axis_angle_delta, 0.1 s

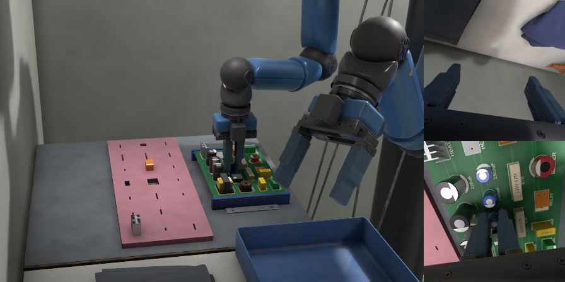R 340 -155 52, 0 1 -100, -92 38 1, 15. L 607 379 315, 65 20 -73, -7 98 20, 94. Base. Camera 1129 908 700, -52 -75 -41, -83 55 3

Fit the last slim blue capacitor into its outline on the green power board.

right position: 0.0 0.0 -0.2; rotation: -0.98 -0.03 -0.20 0.1; gripper: 1.1
left position: 0.0 0.0 0.0; rotation: -0.95 -0.28 -0.17 0.1
